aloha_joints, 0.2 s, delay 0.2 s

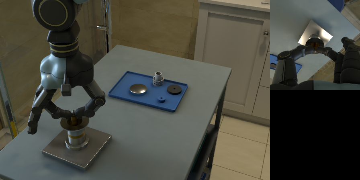R joints -15 46 9 90 -9 44 -10, 751 271 954, 0 0 -100, 79 61 0, 7, tips 0 -17 158, 30 94 177, 0 14 161, -30 94 177. Torso joints 576. Camera 290 725 1462, 44 -70 -57, -85 -53 0
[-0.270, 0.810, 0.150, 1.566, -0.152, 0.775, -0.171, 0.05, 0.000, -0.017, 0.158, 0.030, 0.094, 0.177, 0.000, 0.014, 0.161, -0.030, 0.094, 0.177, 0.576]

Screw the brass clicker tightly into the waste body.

[-0.401, 0.809, -0.056, 1.556, 0.054, 0.780, 0.495, 0.00, 0.000, -0.001, 0.148, 0.030, 0.094, 0.176, 0.000, -0.014, 0.141, -0.030, 0.094, 0.176, 0.576]
